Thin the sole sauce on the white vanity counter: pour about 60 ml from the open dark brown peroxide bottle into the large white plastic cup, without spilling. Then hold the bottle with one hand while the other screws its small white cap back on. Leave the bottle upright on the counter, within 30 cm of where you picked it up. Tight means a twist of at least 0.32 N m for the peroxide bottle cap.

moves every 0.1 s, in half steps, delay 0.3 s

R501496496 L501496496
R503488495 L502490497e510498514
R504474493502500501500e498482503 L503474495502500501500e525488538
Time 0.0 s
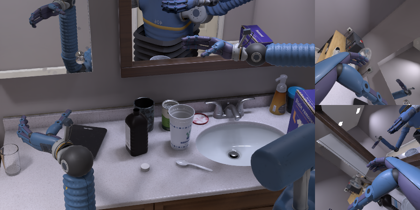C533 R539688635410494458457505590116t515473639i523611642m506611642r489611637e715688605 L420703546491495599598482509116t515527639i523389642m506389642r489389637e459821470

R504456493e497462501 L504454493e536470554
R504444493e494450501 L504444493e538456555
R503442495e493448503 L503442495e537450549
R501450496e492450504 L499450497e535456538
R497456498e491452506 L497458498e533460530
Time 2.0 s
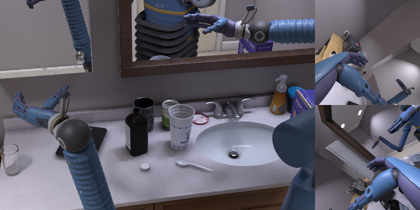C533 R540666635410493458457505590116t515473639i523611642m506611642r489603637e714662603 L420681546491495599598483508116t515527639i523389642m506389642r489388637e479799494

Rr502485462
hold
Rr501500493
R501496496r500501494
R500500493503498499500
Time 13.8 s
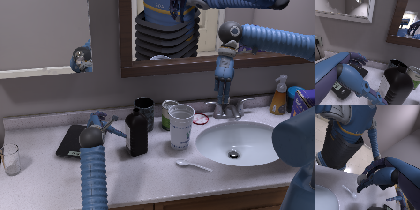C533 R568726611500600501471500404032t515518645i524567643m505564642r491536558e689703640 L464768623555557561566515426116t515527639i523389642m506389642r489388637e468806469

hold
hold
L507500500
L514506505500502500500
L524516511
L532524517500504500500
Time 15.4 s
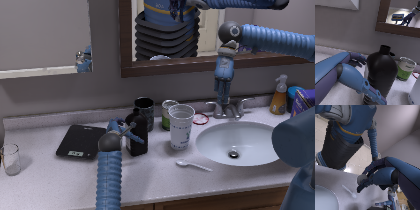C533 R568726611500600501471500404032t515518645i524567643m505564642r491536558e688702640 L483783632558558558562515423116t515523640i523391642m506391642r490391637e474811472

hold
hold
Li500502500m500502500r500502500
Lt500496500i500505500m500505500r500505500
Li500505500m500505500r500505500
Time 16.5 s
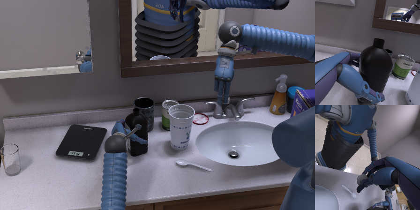C533 R568726611500600501471500404032t515518645i524567643m505564642r491536558e688702640 L486786634558557558562515423092t515513642i523407642m506406642r490406637e475812473

Li500505500m500505500r500505500
Lt501494503i500503500m500501500r500501500
Lt501481508i499509500m500504499r500501500
Lt500471507i499515498m500508498r500503500
Lt500472504i499517498m500510498r500505500
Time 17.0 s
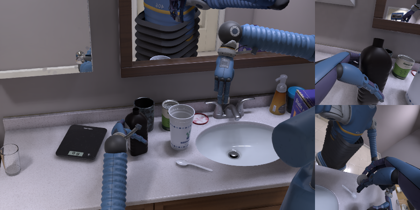C533 R568726611500600501471500404032t515518645i524567643m505564642r491536558e688702640 L486786634558557558562515423090t515514640i523410642m506410643r490409638e475812473

Lt500477503i499517498r500506499
hold
Lm500510498
Lr500506500
hold
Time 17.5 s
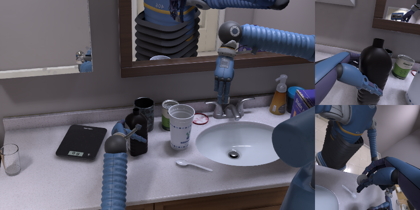C533 R568726611500600501471500404032t515518645i524567643m505564642r491536558e688702640 L486786634558557558562515423077t514504646i523413642m506412642r490411637e475812473

L502496497
L502488497
L501476498
L501454498502502501500
L501436496
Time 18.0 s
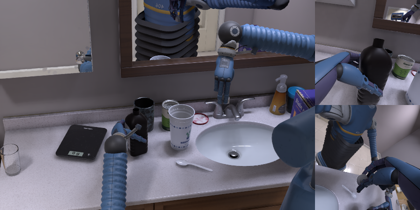C533 R568726611500600501471500404032t515518645i524567643m505564642r491536558e688702640 L486785634558557558562515423078t514505645i523413642m506412642r489411638e475812473

L501430496
L501432496
L499448497
L499464497
L499480497
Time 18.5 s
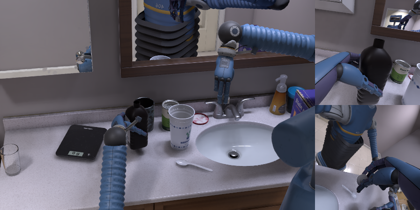C533 R568726611500600501471500404032t515518645i524567643m505564642r491536558e688702640 L486773634558557558561516423078t513505645i523413642m506412642r489411638e473806477

hold
hold
hold
hold
hold
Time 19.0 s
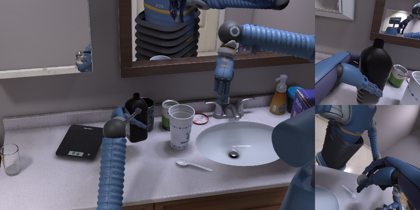C533 R568726611500600500471500404032t515518645i524567643m505564642r491536558e688702640 L486768634558557558561516423078t513505645i522413642m506412642r489411638e472804478

Lt502478503m500509499
L502494497
hold
hold
hold
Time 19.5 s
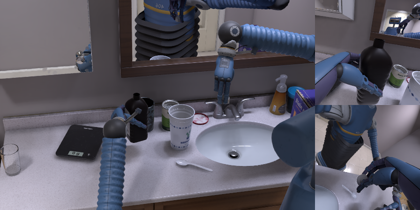C533 R568726611500600501471500404032t515518645i524567643m505564642r491536558e688702640 L486768634558557558561516423077t514504645i522413642m506412642r489411638e472804478

L501492498499500502500
L502490497498502503500
L505486496496504507500
L505484496492504512500
L508478498492506516500
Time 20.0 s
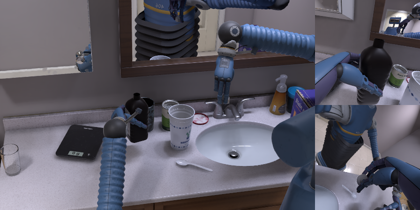C533 R568726611500600501471500404032t515518645i524567643m505564642r491536558e688702640 L487767634558558557561516422077t514504645i522413642m505412642r489411638e472803479

L511478498488508518500
L514474497485510522500e480440523
L516470498483510525500e480434525
L518468498484510528500e484430530
L520468499481512528500
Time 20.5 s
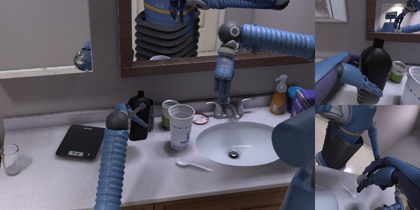C533 R568726611500600501471500404032t515518645i524567643m505564642r491536558e688702640 L489764634552572547553516417077t514505645i522413642m505412642r489411638e467792482

L518466498481512528500
L520468499481512528500
L520470499481512528500t501480503
L520470499483512529500
L520472499483512529500
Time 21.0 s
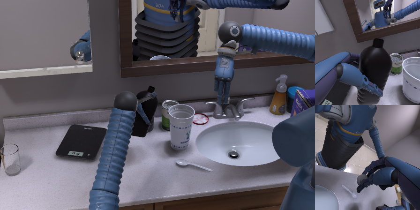C533 R568726611500600500471500404032t515518645i524567643m505564642r491536558e688702640 L493759634535589529540513410077t514505645i522413642m505412642r489411638e464774490

L520474499481510528500
L520476499481510528500
L520478499481512528500
L521480497481512528500
L521484497483512529500
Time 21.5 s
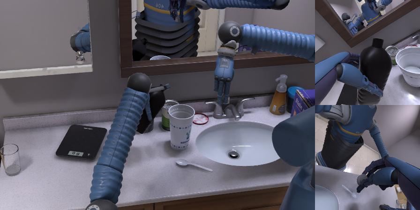C533 R568726611500600501471500404032t515518645i524567643m505564642r491536558e688702640 L497754633515598511529507405078t515505645i523413642m506413642r489411638e465757498

L522486500483512529500
L520486499482510527500
L518486498484510523500t499479502m500508499e521454529
L517490497487508520500e519462525
L511490498490506518500e519474522
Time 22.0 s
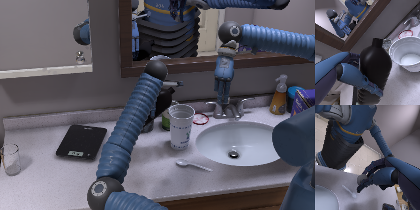C533 R568726611500600501471500404032t515518645i524567643m505564642r491536558e688702640 L501752633489599494518496402078t515505645i523413642m506413642r489411638e469743506

L511492498494506513500t499478503r501505499e515480517
L507490497494504508500e513482513
L505492496496502507500e513494513
Le511496512
hold
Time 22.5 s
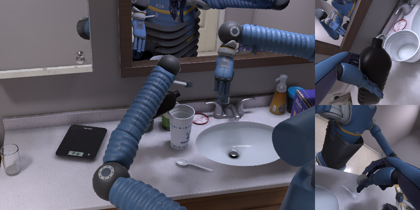C533 R568726611500600501471500404032t515518645i524567643m505564642r491536558e688702640 L503751633473595485513488402082t514508643i523412642m506411643r490410638e472736510

hold
L499494494499502509500t501473505i499517498m500509498r500504499
L499492494496502517500
L502492497495502518500e512474511
L504494498496502517500t501477502e510466509
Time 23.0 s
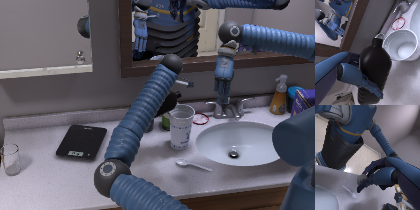C533 R568726611500600501471500404032t515518645i524567643m505564642r491536558e688702640 L503751633471594484513488402082t514508643i523411642m506411643r490410638e472734510

L504494498497500515500e512460511
L502496497495500514500e514464512
L504492498495500514500e515462510
L504496498497500512500e515468510
L504492498498500511500e515468510
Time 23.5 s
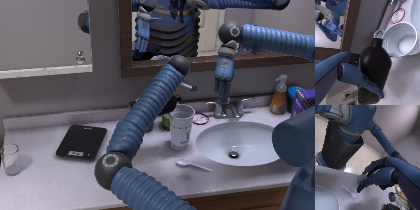C533 R568726611500600500471500404032t515518645i524567643m505564642r491536558e688702640 L503750632457588481513486402080t516505645i523410642m506410643r490409637e474725511

L504492498498500511500e517468511
L502496497497500508500e514472512
Le513470506
L501492496
hold
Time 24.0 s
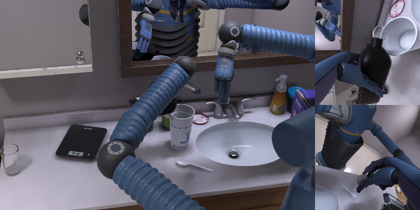C533 R568726611500600500471500404032t515518645i524567643m505564642r491536558e688702640 L503751632448582478515484403081t516506644i523410642m506410643r490409637e476715512

hold
L502494497
hold
Rm501490495
hold
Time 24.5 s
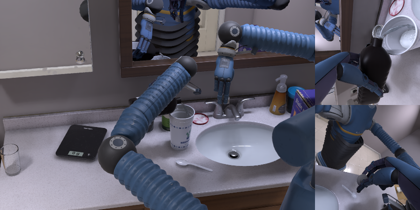C533 R568726611500600500471500404032t515518645i524567643m505564642r491536558e688702640 L503750632447582478515483403081t516506644i523410642m506410642r490409637e476714512

hold
hold
hold
hold
hold
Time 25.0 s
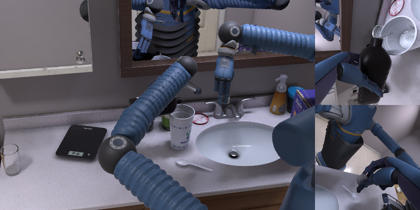C533 R568726611500600501471500404033t514518645i524567643m507564642r491536558e688702640 L503750632447582478515483403081t516506644i523410642m506410642r490409637e476714512

hold
hold
hold
hold
hold
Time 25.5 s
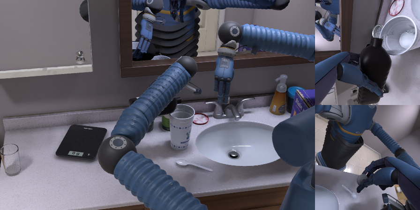C533 R568726611500600501471500404033t514518645i524567643m507564642r491536558e688702640 L503750632447582478515483403081t516506644i523410642m506410642r490409637e476714512

hold
hold
hold
hold
hold
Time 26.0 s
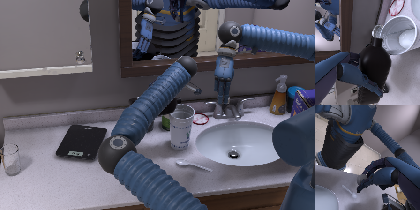C533 R568726611500600501471500404033t514518645i524567643m507564642r491536558e688702640 L503750632447582478515483403081t516506644i523410642m506410642r490409637e476714512

hold
hold
hold
hold
hold
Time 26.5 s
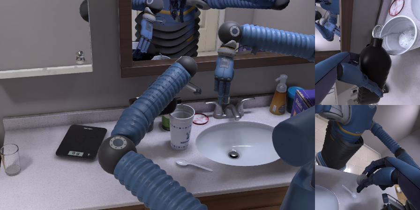C533 R568726611500600501471500404033t514518645i524567643m507564642r491536558e688702640 L503750632447582478515483403081t516506644i523410642m506410642r490409637e476714512

hold
Rt503521501m500490496
L502494497501500503500
hold
hold
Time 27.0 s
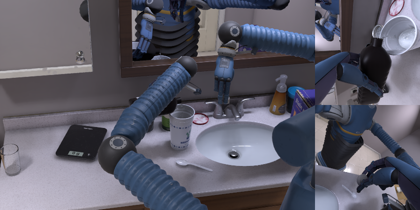C533 R568726611500600501471500404033t515518645i524567643m507564642r491536558e688702640 L503750632447582478515483403081t516506644i523410642m506410642r490409637e476714512

hold
L501496496501500498500
L498496496502500489500e499494497
Rt500520499 L496496495506500480500e490486483
L494490494510500475500
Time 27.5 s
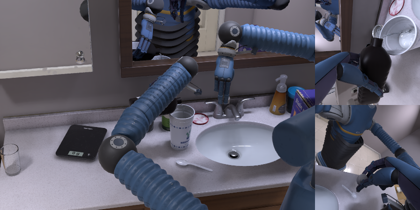C533 R568726611500600501471500404032t516519646i524567643m507564642r491536558e688702640 L503750632446581478515484403081t516506644i523410642m506410642r490409637e476713512

L496492495511500473500
L495490497509500472500
L496494495509500472500
L496494495508500477500e485528487
L498492496507500483500
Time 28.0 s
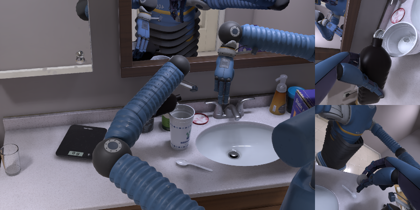C533 R568726611500600501471501404032t515518645i524567643m507565642r491536558e688702640 L503750632463591484512487402081t516506644i523410642m506410642r490409637e471716506

L499490494503500488500
L499496494504500491500
L499496497
hold
hold
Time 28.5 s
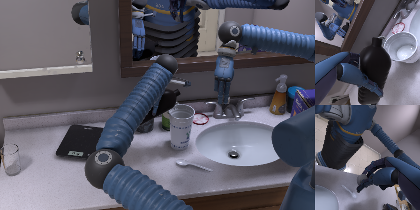C533 R568726611500600501471500404032t515518645i524567643m507565642r491536558e688702640 L503750632480597489510491401081t516506644i523410642m506410642r490409637e467721503

hold
hold
hold
hold
Rt502520500i498488497
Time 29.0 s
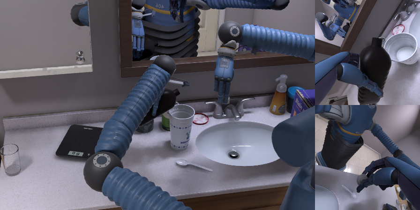C533 R568726611500600501471500404032t515518645i524567643m507565642r491536558e688702640 L503750632481598490510492401081t516506644i523410642m506410643r490409637e467721502

hold
hold
hold
L501494496
L503496492501500498500
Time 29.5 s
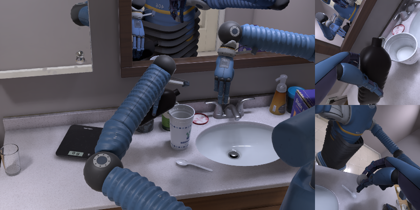C533 R568726611500600501471500404032t515518645i524567643m507565642r491536558e688702640 L503750632481598490510492401081t516506644i523410642m506410643r490409637e467721502

L503498488502498494500
L505502479503498488500
L506508470505500482500
R497496493 L507516461510500475500
R493498493500498500500 L510520456511500469500
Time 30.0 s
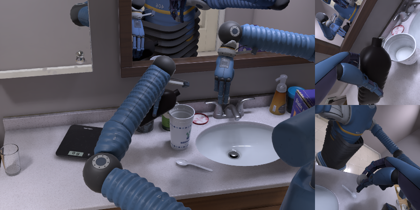C533 R568726611500600500471500404032t515518645i524567643m507565642r491536558e688702640 L503751631484598490511492401081t516506644i523410642m506410642r490409637e465723500

R487500491500494500500 L508524452511500466500
R481504492500492500500 L509524451511500466500
R473506489500490500500 L512526450511500466500e474576446
R468508486500488500500 L514526451511500466500e478578444
R461510483500484500500 L512524450512500465500e483584443
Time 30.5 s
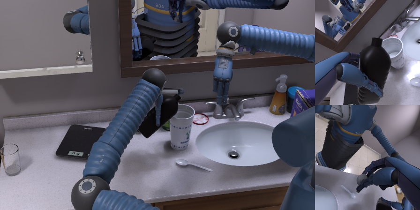C533 R566727610500600500474500404032t515518645i524567643m507565642r491536558e685701641 L507757621510599499509498400081t516506644i523410642m506410643r490409637e456741487

R456512483500482500500e442484511 L512528450512500465500e488588443
R449514480500478500500e430484511 L511528452512500465500e493588442
R442516478500476500500e423482511 L511528452510500463500e496588442
R439516476502476501500 L511526452511500466500
R439516476502476501500 L512528450511500466500
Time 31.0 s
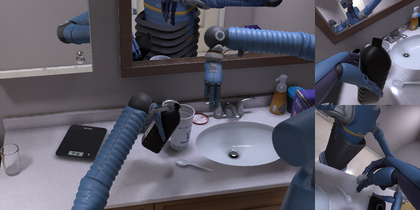C533 R556730607500600500487500401032t515518645i524567643m507565642r491536558e672695643 L512765609541591510510507401081t515506644i523410642m506410642r490409637e450763470

R439516476500476500500 L512532453511500466500
R439518476500476500500 L512538457510502468500
R441518477500476500500 L511540466509502472500
R442518478500476500500 L508542474508500477500
R446518480501478503500 L505540482506500484500
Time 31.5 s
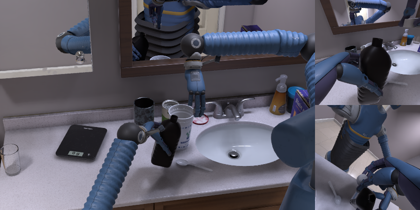C533 R537736601500600500512500401032t515518645i524567643m507565642r491536558e650689644 L516774597569570519513513402081t515506644i523410642m506410642r489409637e452785453

R451520479501480503500 L503536488504500491500
R459518482500482500500 L502524494
R465520484500486500500 L501516496
R472518488502488501500e452514499 L499506497t502475504r500504500
R478516490502490501500 L501502498
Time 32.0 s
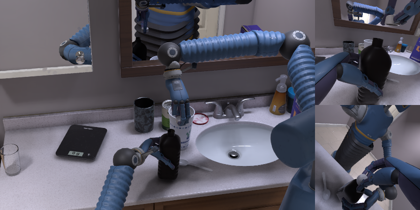C533 R524742597500600500530500405032t515518645i524567643m507565642r491536558e631688643 L518784593577560522515516403081t515506644i523410642m506410642r489409637e457799445

R484514492500494500500 L501500498498500499500
R490512493
R498510496500498500500
R499506497
R501504498
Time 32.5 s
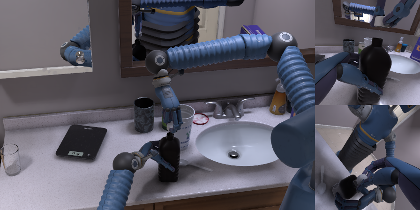C533 R518747595500600500538500408032t515518645i524567643m507565642r491536558e623690642 L518786593577559522515516402077t516502646i523410642m506410642r489409638e457799445

hold
hold
hold
hold
hold
